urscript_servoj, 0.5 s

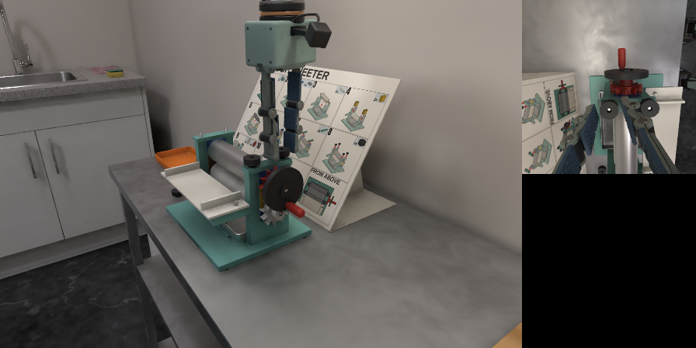R joints 16 30 31 104 -19 51 -82, 509 63 984, 1 1 -100, -97 -25 -1, 36. Torso joints 387. Base. Camera 186 -389 1171, 49 78 -40, 84 -54 -2
servoj([0.2879, 0.5269, 0.5342, 1.8101, -0.3294, 0.8870, -1.4233])
rq_move(188)
set_torso([0.387])
set_base([0.000, 0.000, 0.0000])

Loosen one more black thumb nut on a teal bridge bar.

servoj([0.0829, 0.4859, 0.2705, 1.8085, -0.1649, 0.8631, -0.4406])
